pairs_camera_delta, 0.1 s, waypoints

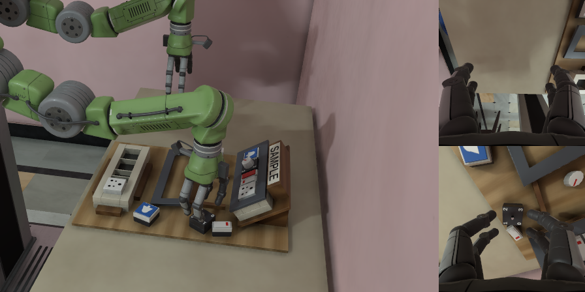R -36 134 1096, -7 83 55, 53 -43 73, 51, tips 19 -34 147, 18 34 146, -18 34 147, -18 -34 147. L -118 -197 1439, -7 82 56, -11 56 -82, 126, tips 18 74 147, 18 -74 147, -18 -74 147, -18 74 147. Base. Camera 805, 6 -82 -56

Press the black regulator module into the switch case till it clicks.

R: position x=-2 y=+2 z=+3 rotation rx=+0.4 ry=+2.7 rz=+1.4 grip=+1 thumb thumb_x=+0 thumb_y=+0 thumb_z=+0 index index_x=+0 index_y=+0 index_z=+0 middle middle_x=+0 middle_y=+0 middle_z=+0 ring ring_x=+0 ring_y=+0 ring_z=+0 | L: position x=+0 y=+0 z=+0 | base forward=+0 left=+0 turn_left=+0.0
